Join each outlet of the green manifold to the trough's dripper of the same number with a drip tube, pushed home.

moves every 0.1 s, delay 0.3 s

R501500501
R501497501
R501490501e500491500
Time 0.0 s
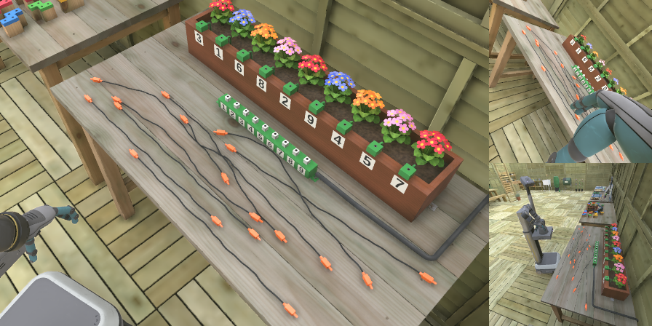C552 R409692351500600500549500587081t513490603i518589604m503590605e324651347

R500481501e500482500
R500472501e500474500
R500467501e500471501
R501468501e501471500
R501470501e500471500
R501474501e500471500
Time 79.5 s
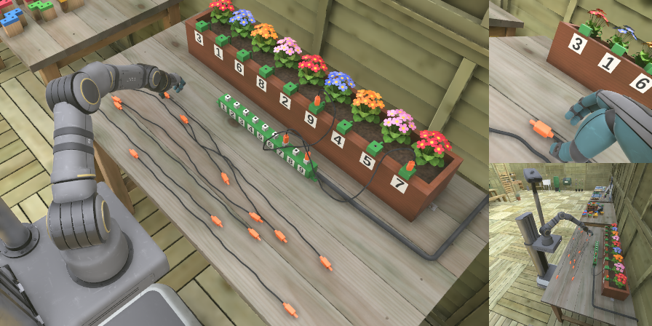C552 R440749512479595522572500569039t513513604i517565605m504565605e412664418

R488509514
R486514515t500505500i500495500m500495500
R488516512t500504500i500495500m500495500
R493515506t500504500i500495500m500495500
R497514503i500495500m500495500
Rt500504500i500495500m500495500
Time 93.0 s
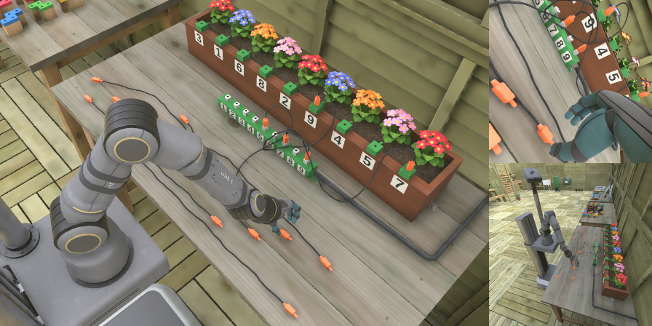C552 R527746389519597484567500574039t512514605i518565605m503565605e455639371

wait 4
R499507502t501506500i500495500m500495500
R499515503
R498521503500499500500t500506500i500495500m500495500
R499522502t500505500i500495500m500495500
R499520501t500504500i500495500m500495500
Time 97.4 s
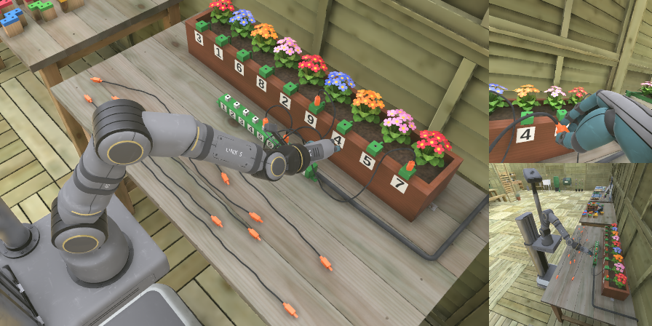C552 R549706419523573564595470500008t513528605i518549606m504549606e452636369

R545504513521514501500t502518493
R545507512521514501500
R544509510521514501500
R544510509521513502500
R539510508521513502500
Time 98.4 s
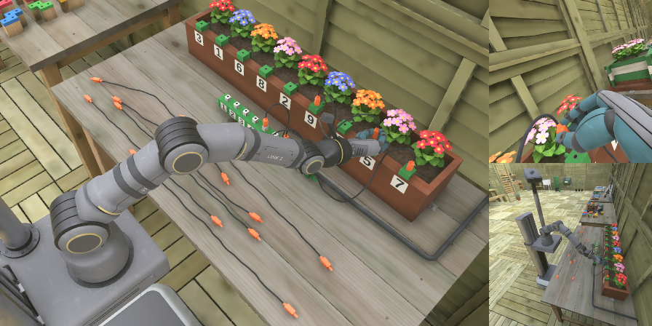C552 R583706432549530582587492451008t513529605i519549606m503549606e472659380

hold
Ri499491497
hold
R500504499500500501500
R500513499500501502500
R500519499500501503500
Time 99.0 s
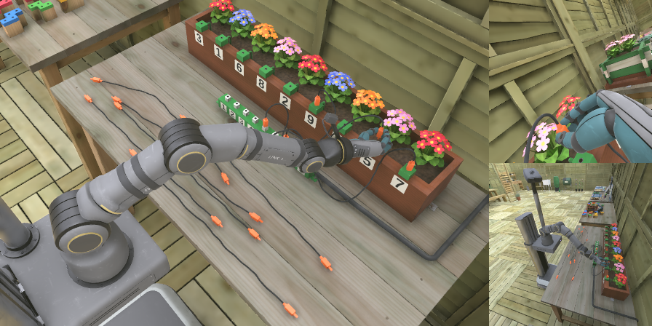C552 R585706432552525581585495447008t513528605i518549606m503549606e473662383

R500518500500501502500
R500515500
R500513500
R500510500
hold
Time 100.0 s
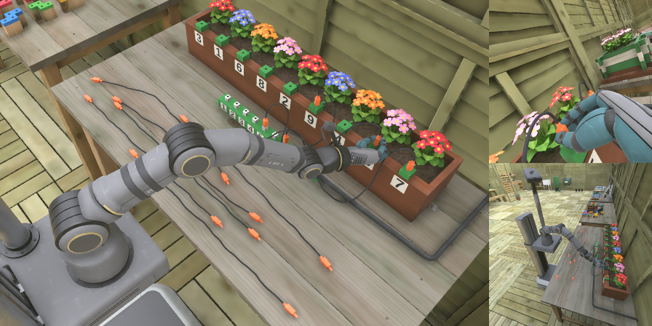C552 R585714432553526581584497446008t514528605i518549606m503549606e475666384

Rt501519493i498487495m500494497
R500504500498500497500t502528488i497481492m500491496
R499507501495500493500t503531485i497479490m500489495
R499510502494500492500
R499512503495500494500t503531484i496478489m501489495e500511511
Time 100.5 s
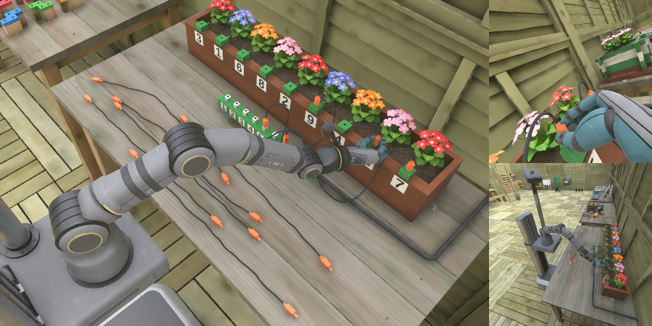C552 R585714432553526581584497446008t514528605i519549606m504549605e475666384

R499514504496500496500
R498516504497500498500
R498515505498500498500
R497514505
R497515506
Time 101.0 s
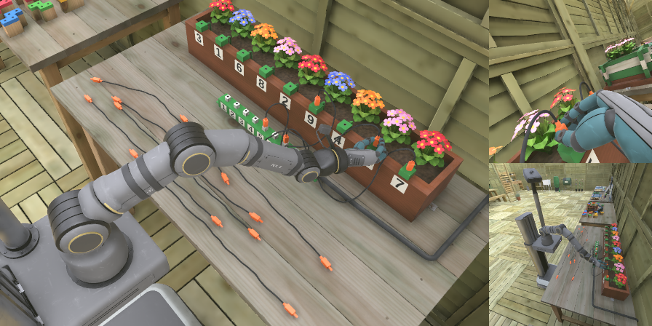C552 R585716432555526579583487446007t516529605i519549606m503549605e475669387

R496513506
R498508504499499503500
R501501501500499505500
R503497499502499508500
R503496498505500510500
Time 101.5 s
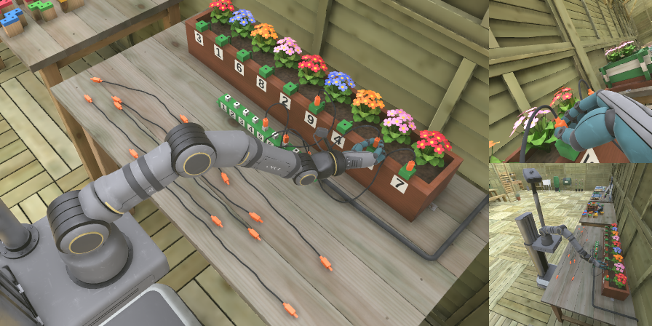C552 R584718432556524579583484446006t519533603i520552607m503550606e475671388

R502496499505500509500
hold
R501497500t499526488i497477490
Rt500528486i497476489
hold
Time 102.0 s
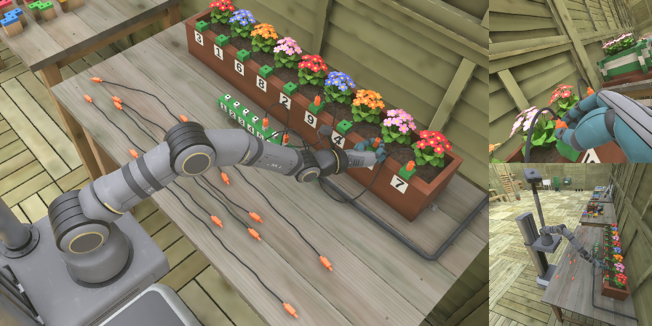C552 R585717432554527580584493446006t517531604i519551606m503550606e475668386

Rt501526488i499479491m501489495
Rt500522491i499482493m501490496
Rt500517494i500486495m501494497
R500500499t499502498i501499498m500504499
Rt499488500i502512499m500510499
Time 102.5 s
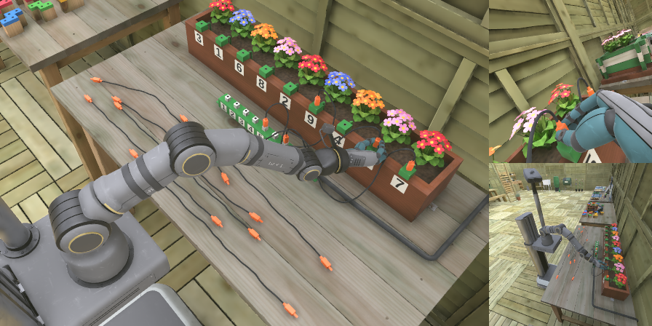C552 R585716432553527580584496446007t515530604i516550606m503550606e475668385

Rt498484500i501515499m500514499
Rt498482500i501515499m500513500
Rt499491500i500507500m500507500
Rt500497500i500502500
hold
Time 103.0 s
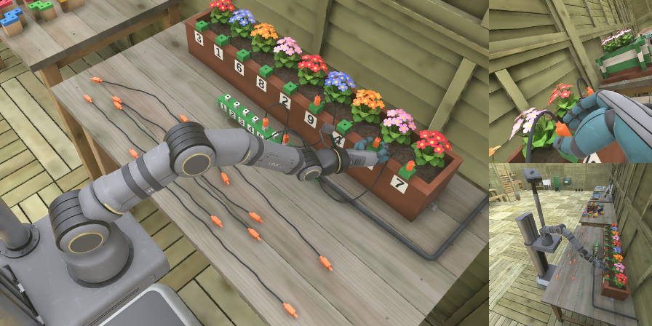C552 R585716432553527580584496446029t513519605i517561605m503560605e475667385

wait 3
R499499499
R495497493
R489494485
R479490472499498500500
R467486461497496500500
R457483453494493500500
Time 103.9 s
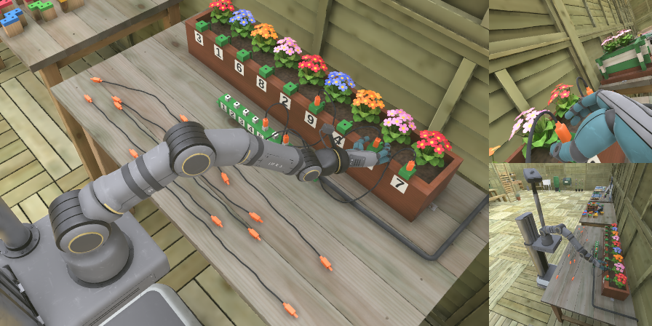C552 R585716432553527580584496446039t512513605i518565605m503565605e475667385

R450482452491490500500
R444485459489487500500
R438489470487486501500
R434495488487485501500
R433501506487485501500
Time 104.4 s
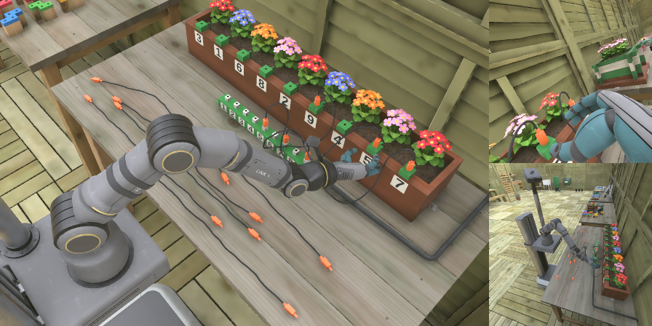C552 R572711417549531582587492451039t512513605i518565605m503565605e468651375

R435507523487485500500
R439511535486485500500
R442514542486485500500
R445515546486485501500
R446516547487485501500
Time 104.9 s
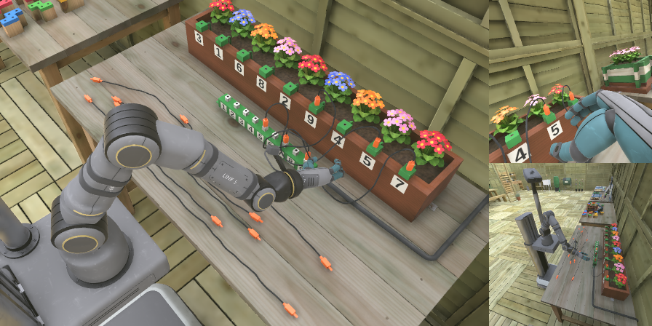C552 R549709411535544583594486468039t512513605i518565605m503565605e455638369

R447516548487485500500
R447516548487485500500
R447516549486486500500
R447515549486486500500
R447515549487486500500
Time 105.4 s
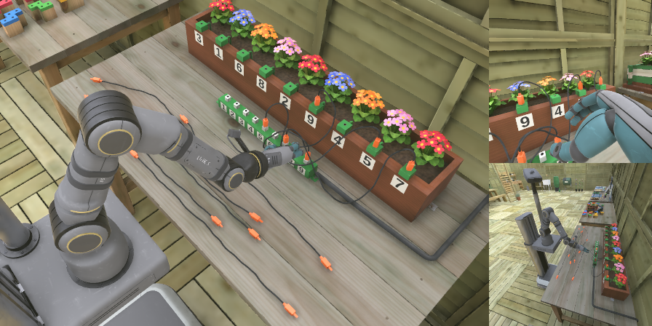C552 R526715427519559578598482490039t512513605i518565605m503565605e446634372

R447516548487485501500
R447516548487486501500
R447516548487486500500
R446516549487486500500
R446516549487485500500e483507528
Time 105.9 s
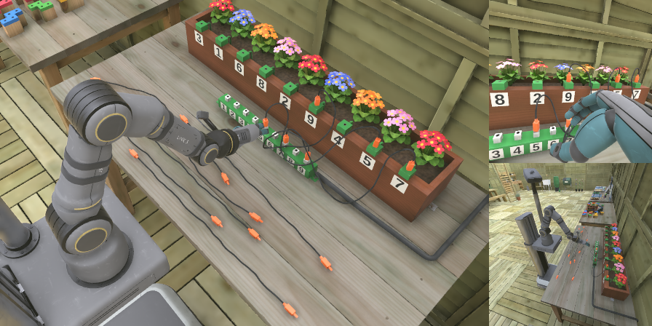C552 R502723448503574567597482515039t512513605i518565605m503565605e441633377

R447517549487485500500
R448520547487486500500
R448525546487486500500
R451532542487486500500
R455539537487486500500
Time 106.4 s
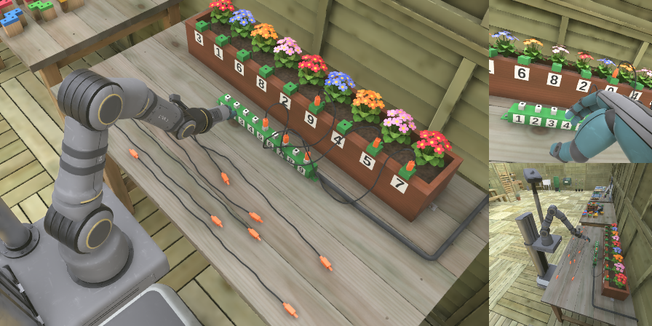C552 R482729465493584554593486534039t512513605i518565605m503565605e435636387

R465538527487486500500
R477534517488487500500
R487523509491490500500
hold
hold
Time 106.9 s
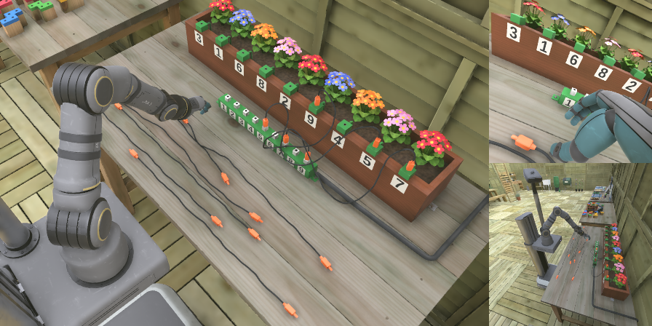C552 R461743482483593533583495555039t512513605i518565605m503565605e427644402

hold
R501500499
hold
hold
R501500500499496504500
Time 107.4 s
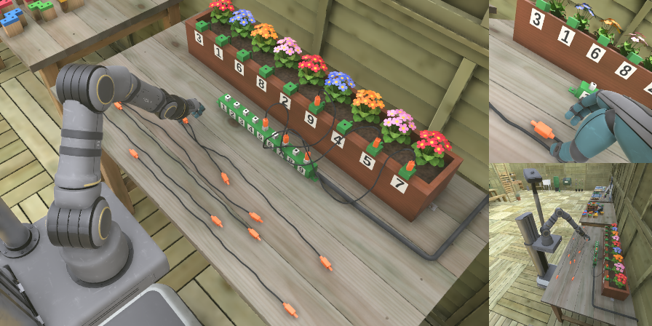C552 R457749484481595524578500562039t512513605i518565605m503565605e426648407

R501500502497491509500
R501498504494486512500
R500497506492483512500
R498496507489486506500
R496496507486491497500
R494497508485497489500
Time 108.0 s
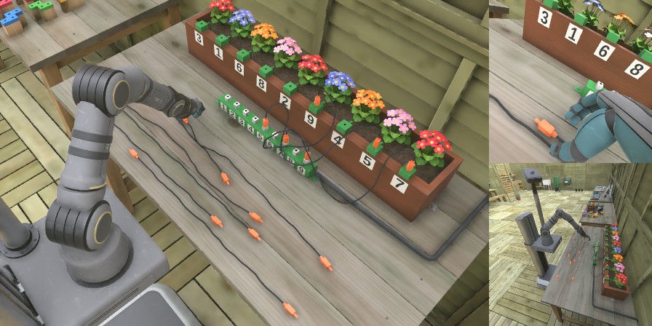C552 R457749485471594517571509569039t512513605i518565605m503565605e433648405

R493496508485502483500
R494495508487506480500
R494494508489509479500
R494494508490511478500
R493494508491512478500
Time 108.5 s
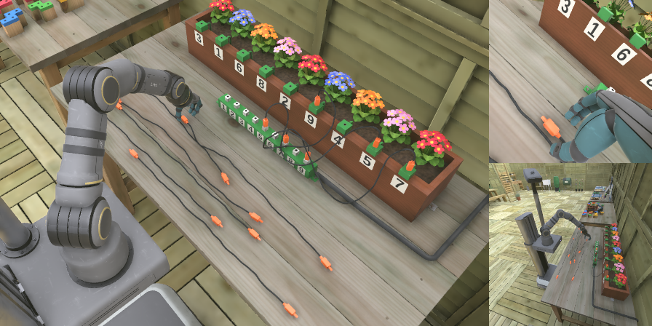C552 R455749487475597498566518573039t512513605i518565605m503565605e427652410

R494495507491511479500
R495496506492511481500
R497498503494508485500
R498499502
hold
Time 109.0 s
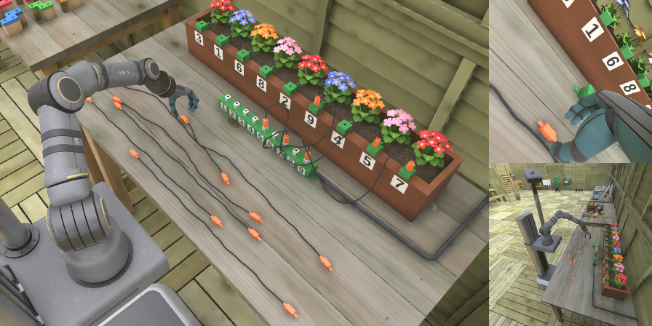C552 R453747490504599484580506560039t512513605i518565605m503565605e404662415

hold
hold
hold
hold
hold
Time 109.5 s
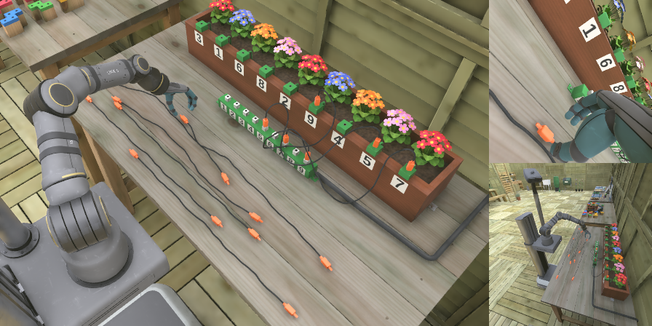C552 R453747490513597480584500555039t512513605i518565605m503565605e398669417

R501500498
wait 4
R502499498 B500501500
R504499496 B500504500
R507499493 B500508500
R509500491 B500511500
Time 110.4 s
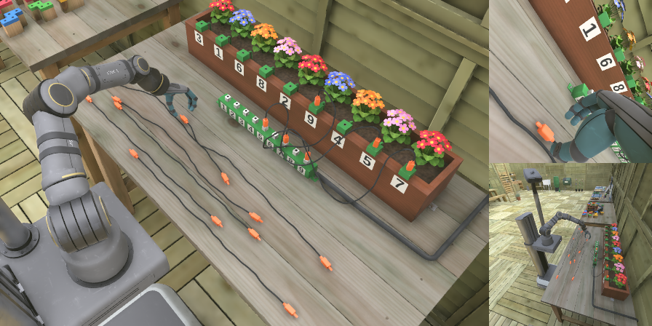C552 R453747490513597480584500555039t512513605i518565605m503565605e398669417

R510500490 B500512500
R510500489 B500511500
R509499490 B500509500
R507499493
R504499496
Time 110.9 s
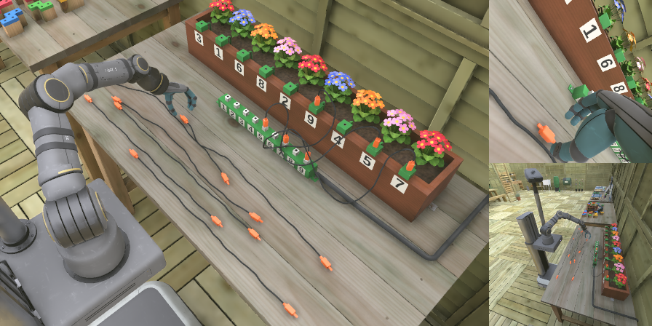C552 R452747491513597480584500555039t512513605i518565605m503565605e396668419

R503499497500501500500
hold
R500500500
hold
hold
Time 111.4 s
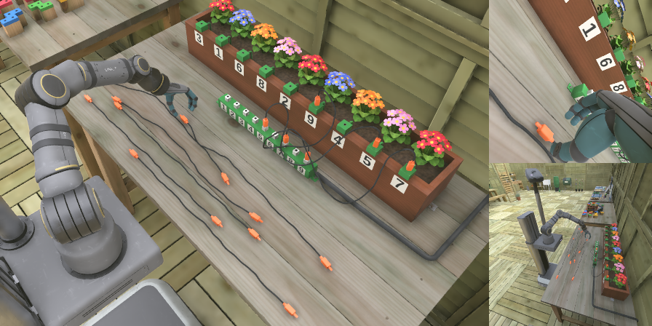C552 R453747490513597480584500555039t512513605i518565605m503565605e394666420

R501501499505499504500t500503500i500498500m500498500
R502503498510498507500t500509500i500492500m500492500
R502505497514497510500t500506500i500493500m500494500
R502506496516497511500t501509498i500495499m500498499
R503506496517497512500t500501500i500499500m500498500
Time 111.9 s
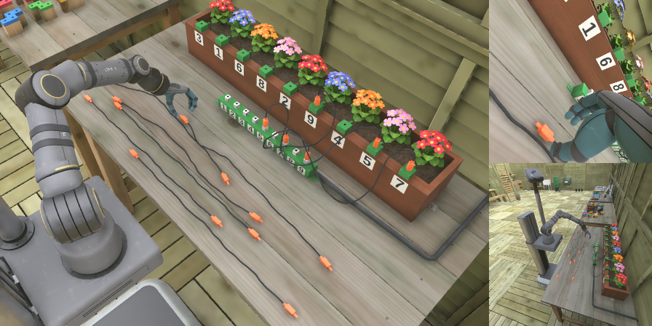C552 R453747490513597480584500555038t512514605i518565605m503565605e394666420

R502506497517497512500t500503500i500496500m500496500
R502506497517497512500
R502506497517497512500t500503500i500496500m500496500
R502507497517496512500t501510498i500494499m500497499
R502506497516497511500t500501500i500499500m500498500
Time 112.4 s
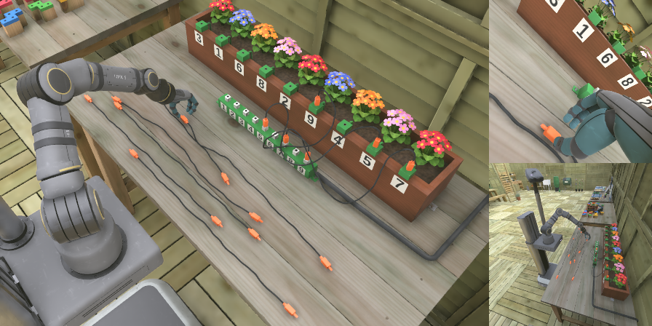C552 R453750490500600499582501558024t513522604i518558605m503559605e401658418

R502506498512497508500t500506499i500496499m500498500
R501506499t501514495i500490497m500494498
R501507500t500501500i500499500m500499500
R502507501501500501500t499494502i500504502m500502501
R504507502t499489503i500507502
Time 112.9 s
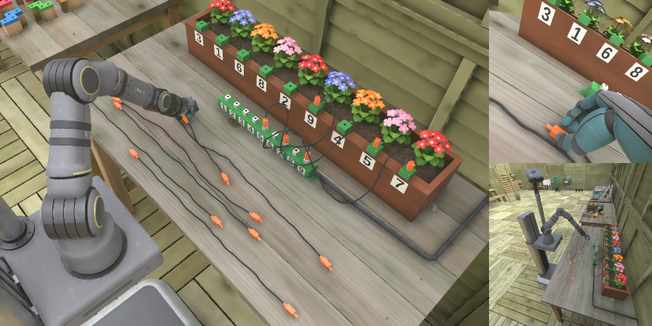C552 R453753489484597520579500561013t513527604i518552605m503554605e417651415

R505508503t498488503
R504510503t497488503
R503512502t497488503
Rt497489503
Rt496489503
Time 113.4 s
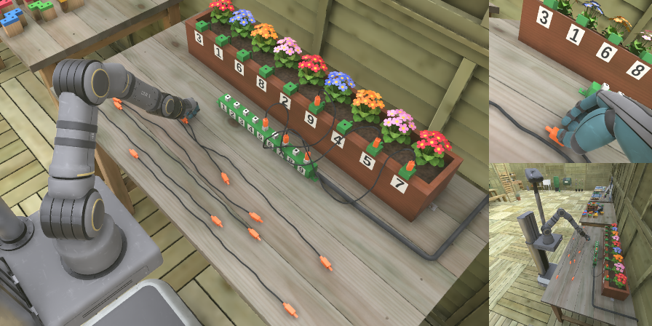C552 R454754490481595525578499562010t515531603i518553605m503554605e421651415

R500513500
Rt495490502
Rt494490501
hold
Rt496498501i500497500m500497500
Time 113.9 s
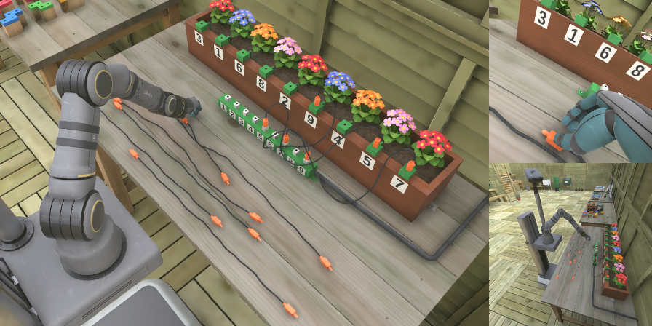C552 R455753491480595525578500562015t515526604i518553605m503554605e423652415

Rt497502501i500495500m500495500
Rt498503500m500495500
Rt498504500i500495500m500494500
Rt497504500i500495500m500494500
Ri500495500m500494500
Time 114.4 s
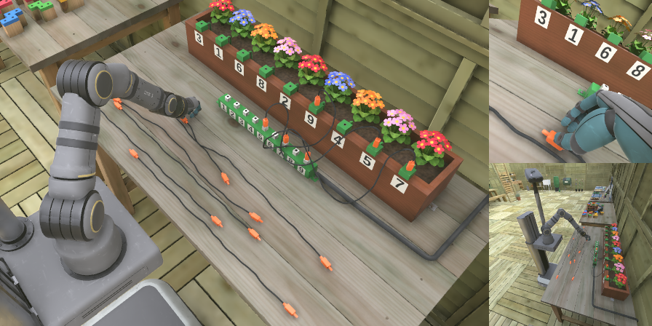C552 R455753491480595525578500562012t515527604i518551605m503552606e423652415

Rt497504500i500495500m500495500
Rt497505500
Rt497506500
hold
Rt496503500
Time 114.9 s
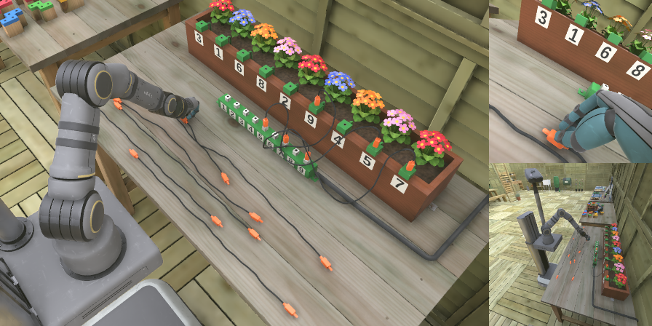C552 R455753491480595525578500562001t516530605i518544606m503543606e423652415

Rt496503499i499493498m500498499
Rt497508496i499488495m500496497
Rt497511494i498483493m501492496
hold
Ri498487495m500498499
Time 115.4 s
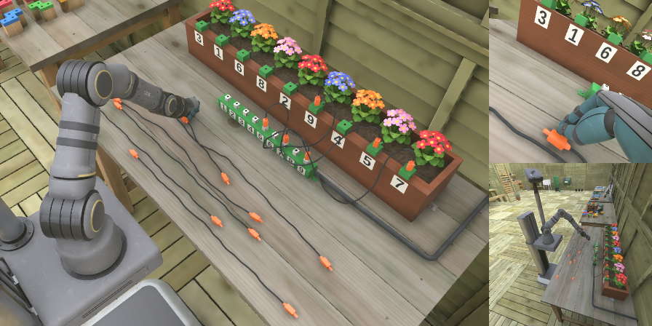C552 R455754491481595526578499562000t517539603i518546607m503542606e423652415

Ri497488495
hold
hold
hold
R502490500t501510496m500501501
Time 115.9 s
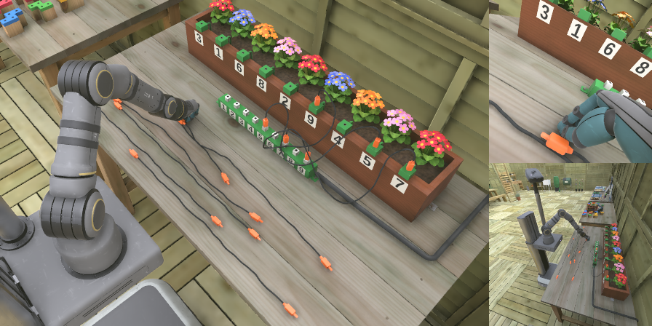C552 R455757491481595524578500562000t513538603i518543606m504536602e422653416

R503481500499500499500t501499500i503497499m500510503
R502478495497498497500t500483501i502512500m499518503
R499483488493496495500t499475501i502518500m499525503
R497488483491494493500t499478501i501520500m500517501
R496491482490493492500i501514500m501513500
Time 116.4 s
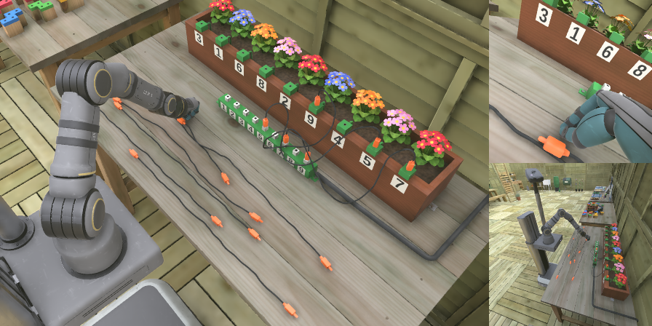C552 R455753491481595524578500562000t513537603i516545606m503540604e422652415

R498494486493495494500t500495500
R499496492496497496500
Rt501500500i500500499
hold
R501500499
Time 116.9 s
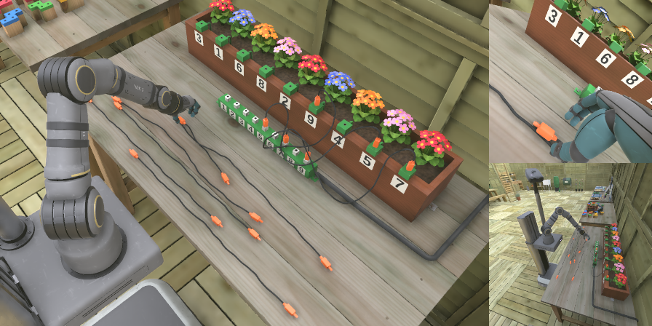C552 R454749485488598513574500568038t512513604i517565606m504564606e416648412

hold
R500501500500500501500t500503500i500498500m500497499
R497505504499499507500t500505500i500496500m500495499
R494510509498498514500m500495500
R495513510498497519500t500504500i500496500m500496500
R497512509499497520500t500504500i500496500m500496500
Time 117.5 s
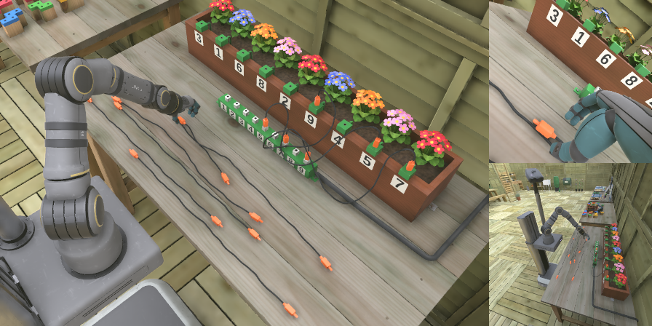C552 R454749484489599512573500568038t513514604i517565605m504565605e415647412

R499510506500497516500i500496500m500495500
R499510503t500503500i500496500
R500507501t500503500i500496500m500496500
Rt499504500i500496500m500496500
Ri500496500m500496500
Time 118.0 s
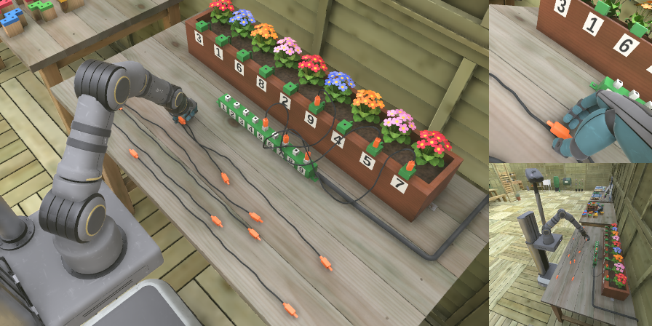C552 R452754488467594508568518571024t513520604i517558605m504557605e432650411

Rt500504500i500496500m500496500
Rt500504500i500496500m500496500
Rt500504500i500496500m500496500
Rt500504500i500496500m500496500
Rt500501500i500499500m500501500
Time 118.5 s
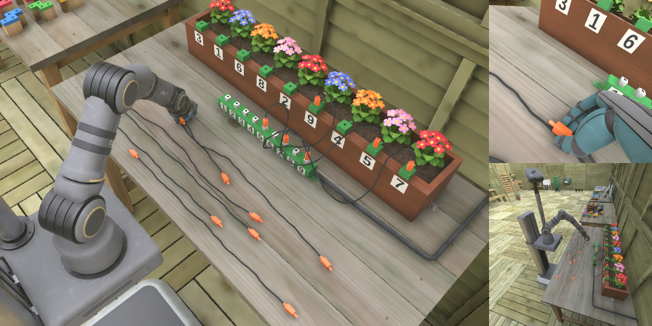C552 R452756488465593508568519571014t513525604i517552605m504551605e436652411

Rt500506498i500497499m500500499
R500495499500499499500t501513496i500494497m500498499
R500489499501496497500t502516494i500490496m500495498
R502480499502491492500
R504474497503486488500m500494498
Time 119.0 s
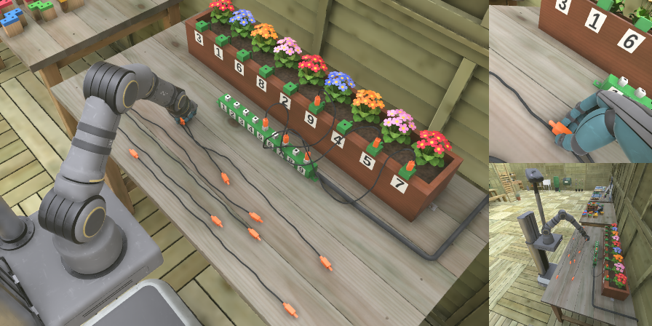C552 R451756488465593508568519571010t513527604i517550605m504549605e436652411

R508472495504483485500
R512472492504482484500
R516475490504483483500
R519477488504483482500
R521481486504484481500
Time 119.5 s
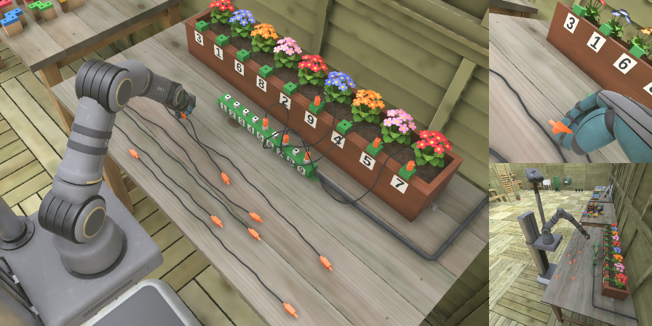C552 R453748487477597507558508581008t513528604i518549605m504549605e434647407

R523483485505484481500
R524486485505485480500
R524488484505486480500
R525490484504486479500
R525491483504487478500
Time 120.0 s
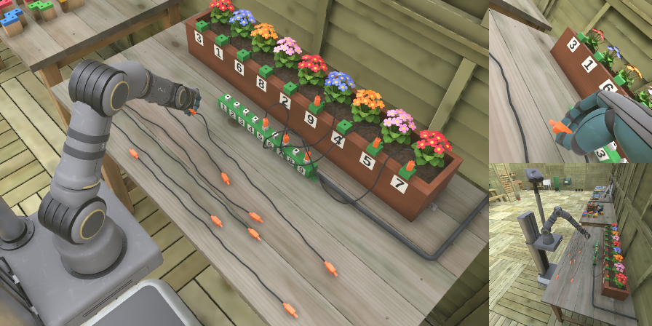C552 R461740483497599510540492591008t513528604i518549605m504549605e435641400

R526492483504488478500
R526493483504489478500
R526493483503489477500
R526494483503490477500
R527494485503491476500
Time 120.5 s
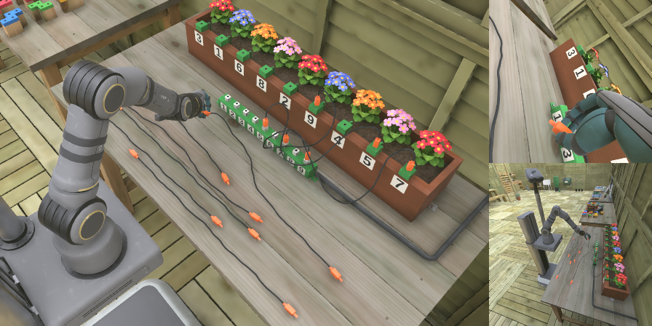C552 R471736477524595518517478596008t513528604i518549605m504549605e435639396

R527495486502492476500
R528496488501492476500
R529496489501493476500
R530497492501493475500
R531497496500493475500t501514496m500494497
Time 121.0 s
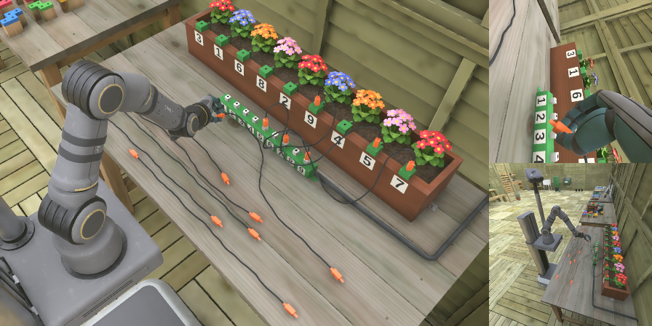C552 R484733471552581528493471595008t513528604i518549605m504549605e434638395

R531499501499494475500
R530500506498495475500
R527503512497495475500
R524504517497495475500
R521506521496496475500
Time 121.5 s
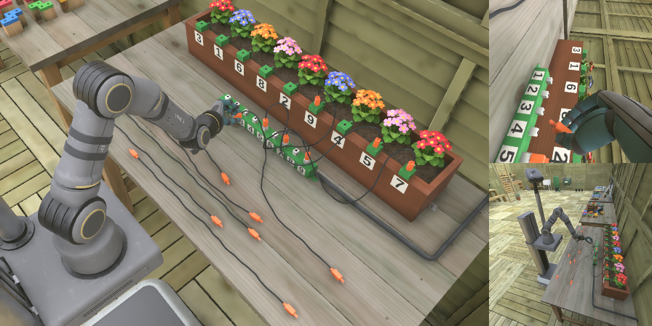C552 R495731469571562534477475594008t513528604i518549605m504548605e437642399

R517507523495496476500
R512506520495497477500
R508505515495497479500
R504503509496498485500
hold
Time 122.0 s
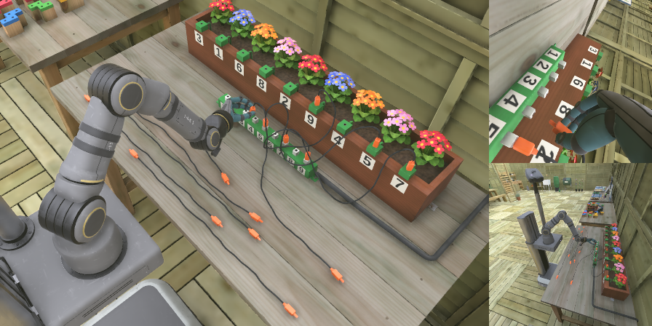C552 R506732477586534537464492593008t513528604i518549605m504548605e439651409

hold
R501500500500500499500
hold
hold
R502508501498500501500
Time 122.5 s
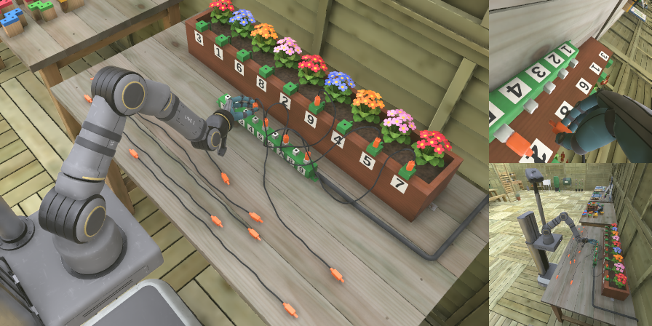C552 R507733480590521538461501592008t513528604i518549605m504548605e439656413

R502516502496500503500
R502519502
R501517500
R501513499500500501500
R501511499502500501500
R501508499
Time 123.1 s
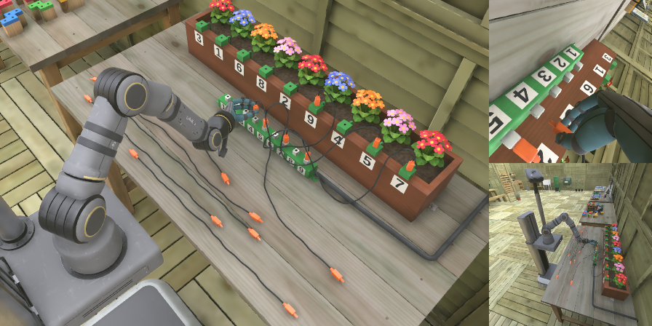C552 R507736481590523537461503592008t513528604i518549605m504548605e439658415

hold
hold
hold
hold
hold
